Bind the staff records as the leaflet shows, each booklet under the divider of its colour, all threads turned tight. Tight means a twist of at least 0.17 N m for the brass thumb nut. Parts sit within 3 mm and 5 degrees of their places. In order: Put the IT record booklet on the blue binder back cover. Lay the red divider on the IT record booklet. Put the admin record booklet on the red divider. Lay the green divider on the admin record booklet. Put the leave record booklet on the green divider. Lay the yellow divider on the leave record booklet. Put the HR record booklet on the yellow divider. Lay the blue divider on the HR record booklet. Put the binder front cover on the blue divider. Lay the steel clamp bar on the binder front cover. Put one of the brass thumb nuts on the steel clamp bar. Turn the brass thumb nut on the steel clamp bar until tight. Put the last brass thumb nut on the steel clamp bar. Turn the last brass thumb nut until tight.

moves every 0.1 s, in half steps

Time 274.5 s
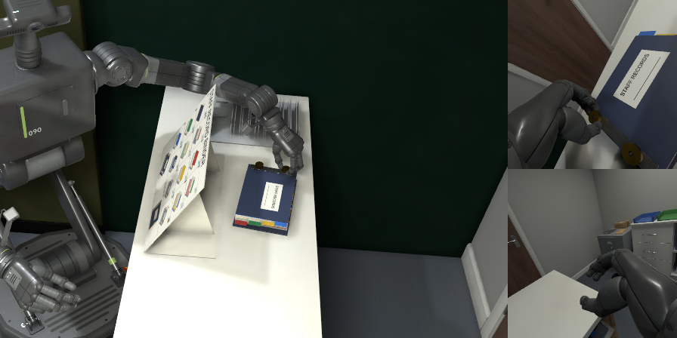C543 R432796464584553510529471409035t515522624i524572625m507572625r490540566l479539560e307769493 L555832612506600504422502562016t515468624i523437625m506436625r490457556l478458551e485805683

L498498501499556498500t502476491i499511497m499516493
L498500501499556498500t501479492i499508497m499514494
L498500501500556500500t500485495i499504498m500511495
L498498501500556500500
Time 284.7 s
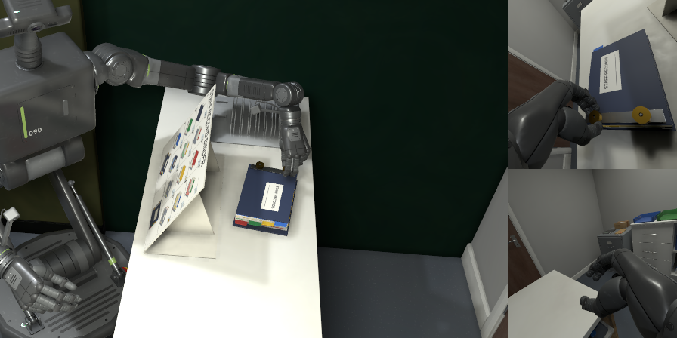C543 R432796464584553510529471409035t515522624i524572625m507572625r490540566l479539560e307769493 L556832612500600500478500597016t516469623i524437625m506439624r491460559l479460553e491804676

L497496500500562500500
L497496500500562497500
L497496500499560498500r500499499l500499499
L497496500500540500500
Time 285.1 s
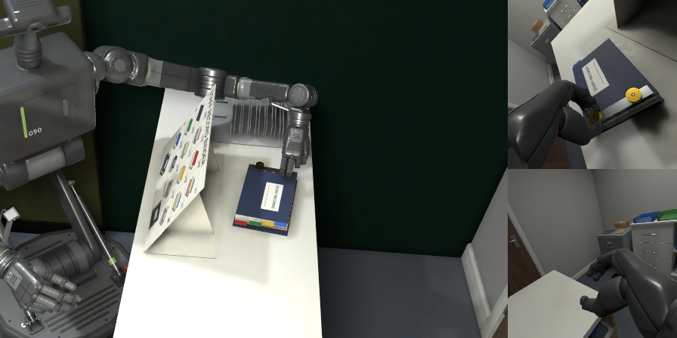C543 R432796464584553510529471409035t515522624i524572625m507572625r490540566l479539560e307769493 L556832612501600500519500598016t516469624i524437625m506439624r490459557l478459552e497800667

L497496500500518500500
Lr500499499
hold
Lr500499499
Lr500499499
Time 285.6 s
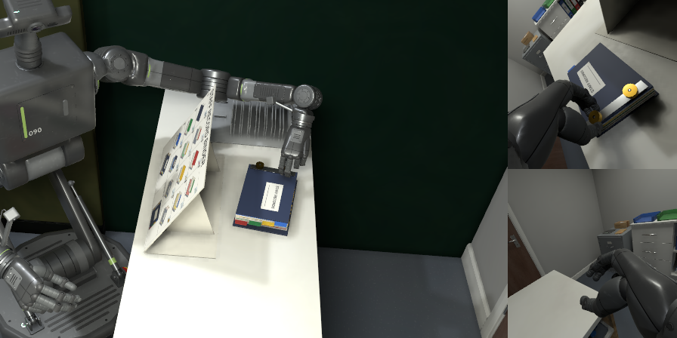C543 R432796464584553510529471409035t515522624i524572625m507572625r490540566l479539560e307769493 L556832612500600500526500596016t516469624i524437625m506439624r490458556l478458551e498800665

Lt499483494
L496494501
hold
hold
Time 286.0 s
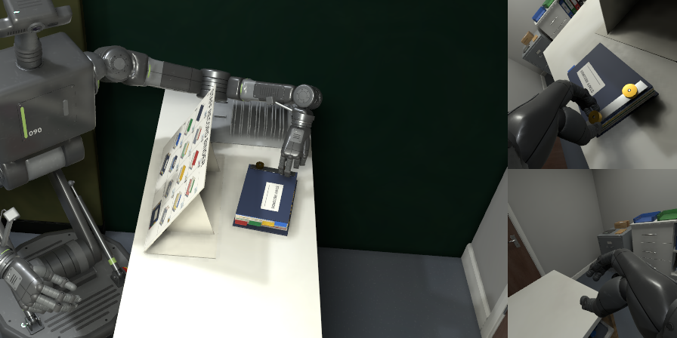C543 R432796464584553510529471409035t515522624i524572625m507572625r490540566l479539560e307769493 L556832612500600500526500596016t514469623i524437625m506439624r490457556l478458551e498800665

L497494500500478500500t501487496i499506498m500506498
L497494500500454500500t500496499i500502499m500502499
L496496501500430500500t500501500i500499500m500499500
L496496501500418500500i500498500m500499500e461522559
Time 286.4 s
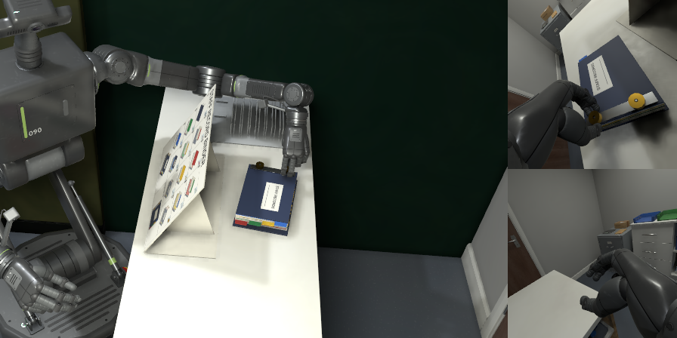C543 R432796464584553510529471409035t515522624i524572625m507572625r490540566l479539560e307769493 L556832612500600500494500600019t513471624i524436625m506437625r490457556l478458551e494802672

L497496500500414500500t501501500i500498500m500499500
L497496500500414500500t501501500i500498500m500499500
L500498500500414500500i500499500m500500499
L498498501500416500500e478520514
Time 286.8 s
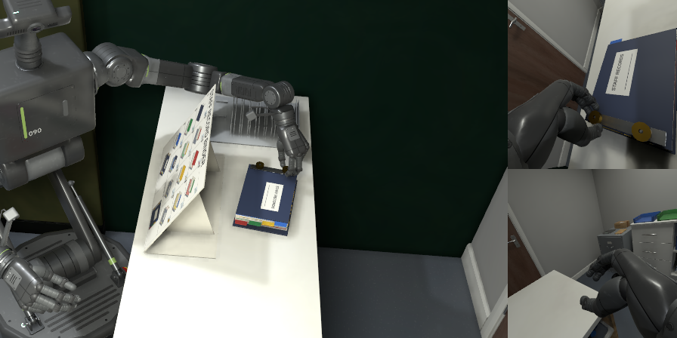C543 R431796464584553510529471409035t515522624i524572625m507572625r490540566l479539560e307770493 L556832612500600501441500581022t514472624i524434625m506436624r490457556l478458551e488805680

L497498500500416500500
L497498500500416500500m500499500r500500501
L499498498500414500500
L500498500500418500500
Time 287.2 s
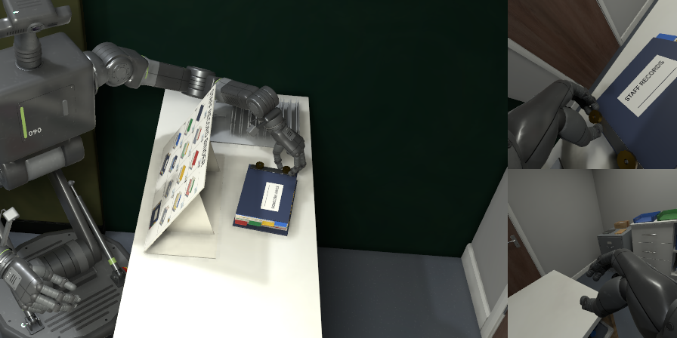C543 R431796464584553510529471409035t515522624i524572625m507572625r490540566l479539560e307769493 L556832612500600501410500544023t514472624i524434625m506435624r490457556l478458551e486809679

L500496500499442498500
hold
Lr500501501l500501501
Lt500501500i500499500m500499500r500501502l500502504
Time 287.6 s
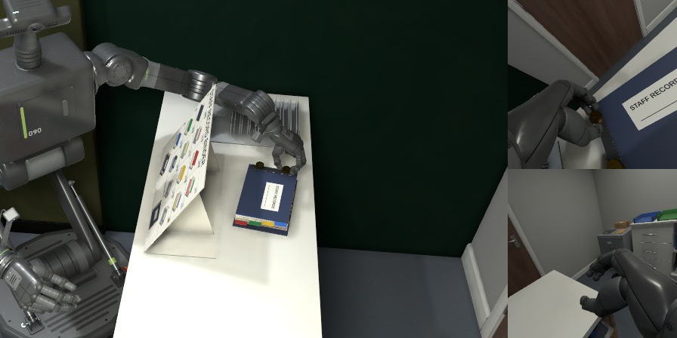C543 R432796464584553510529471409035t515522624i524572625m507572625r490540566l479539560e307769493 L556832612501600500402500519023t514472624i524434625m506435624r490458557l478459552e487810677

Lt501501501m500498501r500502506l500501503
Li500499501l501502503
Lr500501504l501502503
L500500500t500501500r500500503
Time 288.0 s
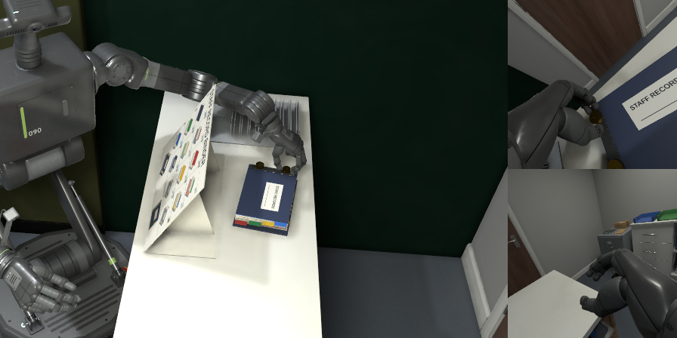C543 R432796464584553510529471409035t515522624i524572625m507572625r490540566l479539560e307769493 L556832612500600500402500520025t515473625i524433626m506433625r490460563l479462556e487810677

hold
Lr500500502l500500501
Ll500500501
hold
Ll500499501
Lt500495500i500506500m500505500l500499502
hold
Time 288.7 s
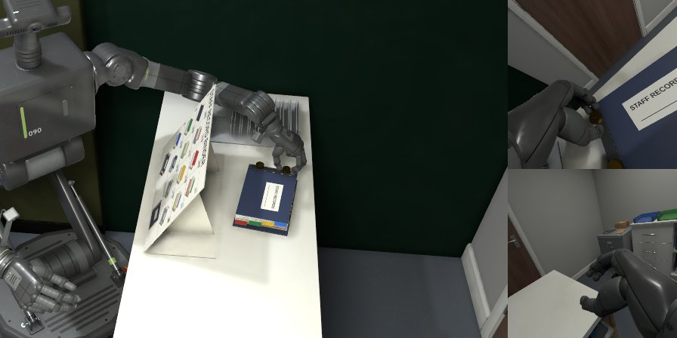C543 R431796464584553510529471409035t515522624i524572625m507572625r490540566l479539560e307769493 L556832612500600500402500520024t515473624i524434626m506434625r490460565l478461559e487810676

L497498500501508502500t500495500m500505500
L497498500501524502500t501495499i499504499m500501499
L498498501500544500500t502485495i498509497m500506497r500500498l501499498
L498498501500562500500t502481493i498511496m500508496r500500497
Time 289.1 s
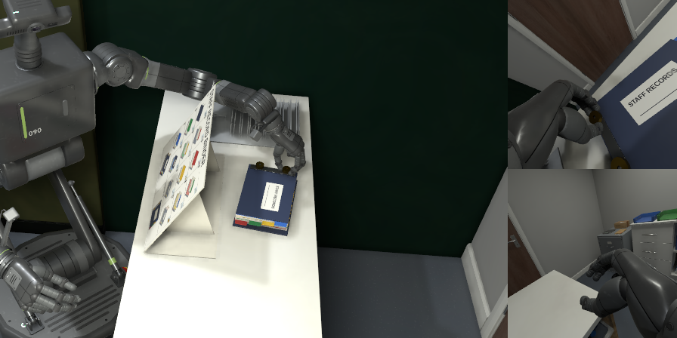C543 R432796464584553510529471409035t515522624i524572625m507572625r490540566l479539560e307769493 L556832612500600501406500533017t516469624i524437626m506438625r490460565l479461559e487809678

L498498501500568500500t501484494m500507497l501500497
L500498500500568500500t500483495i498511497m500508498r500500497l500500497
L499498498499566498500i498512496m500508497r500500497
L497498500500566500500t500482494l500500498
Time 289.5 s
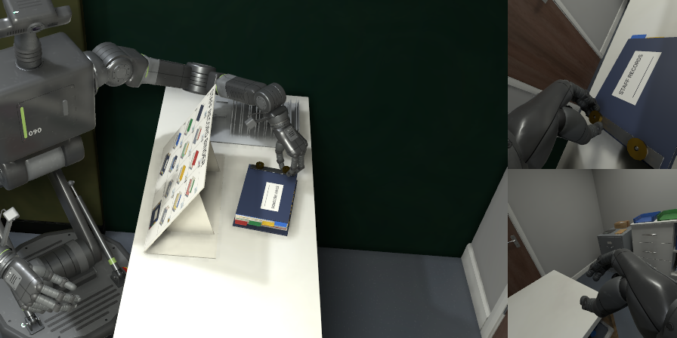C543 R432796464584553510529471409035t515522624i524572625m507572625r490540566l479539560e307769493 L556832612500600501430500571016t516469624i524438626m506439625r491460561l479460556e486806681

L498498501500566500500t500483494i499510496m500507497r500500497l500499498
L498498501500568500500t500487496i499507498m500505498l500499498
L497498500500566500500t500488497m500504498r499499497l500499498
L497498500500566500500l500499498
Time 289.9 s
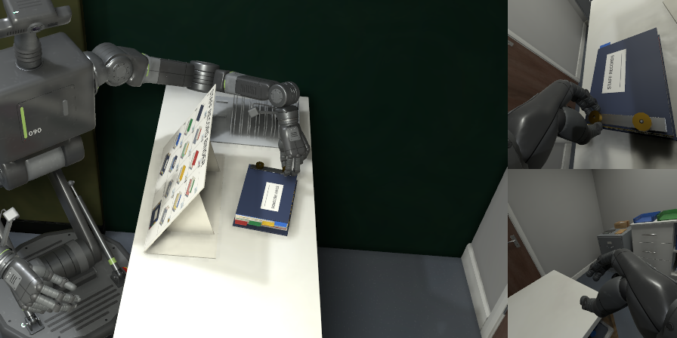C543 R432796464584553510529471409035t515522624i524572625m507572625r490540566l479539560e307769493 L556832612500600500467500594016t515469624i524438626m506438625r490460558l479459553e490802679

L497498500500564500500t500489497l500499498
L498496501500562500500r500499499
L497498500500560500500
L497498500500560500500m500504499r500498499
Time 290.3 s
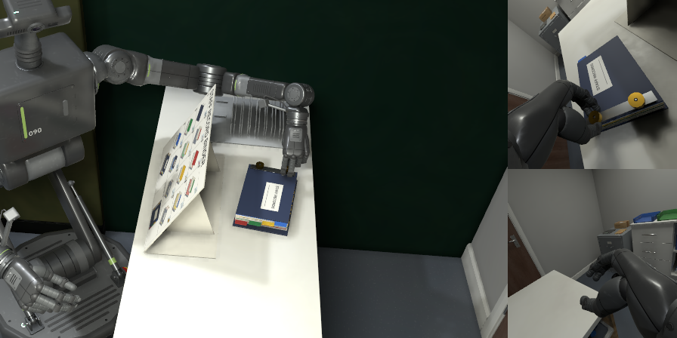C543 R432796464584553510529471409035t515522624i524572625m507572625r490540566l479539560e307769493 L556832612500600500502500600016t515469624i524438626m506438625r490459556l478458551e496800671

L497496500499550498500
L497496500499530498500i499506498
Lt501489497
hold
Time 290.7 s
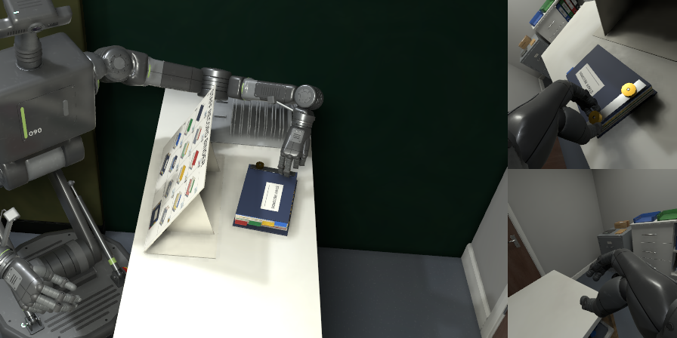C543 R432796464584553510529471409035t515522624i524572625m507572625r490540566l479539560e307769493 L556832612500600499530500595016t514470624i524439625m506438625r490457556l478458551e499798665

hold
L498498501500476500500t501495499i499503499m500502499
L498498501500452500500t500499500i500499500m500501500
L498498501502430499500t500501500m500499500
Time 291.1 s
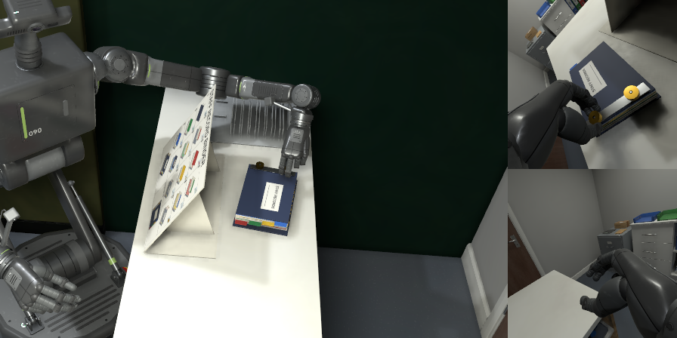C543 R432796464584553510529471409035t515522624i524572625m507572625r490540566l479539560e307769493 L556832612500600500522500598017t514470624i524438625m506438625r490457556l478458551e497799669

L498498501500418500500t500502500i500499500m500498500e462514563
L498498501500414500500t501502500i500498500m500498500
L498496501500414500500t501502500i500497500m500497500
L500498500500414500500t500502500
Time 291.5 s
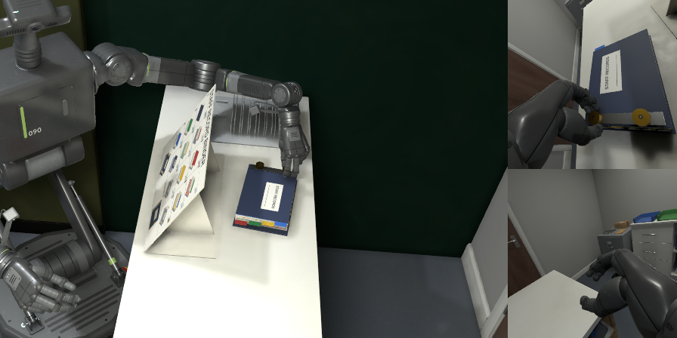C543 R431796464584553510529471409035t515522624i524572625m507572625r490540566l479539560e307769493 L556832612500600501463500593024t515473624i525435626m506432626r490457556l478458551e490801680

L500498500500412500500t500501500m499501499e478516521
L499498498498412501500i499498500r500501502l500500502
L499498498500414500500i499499500m501500500r500502506l500501503
L499498498500412500500r500501505
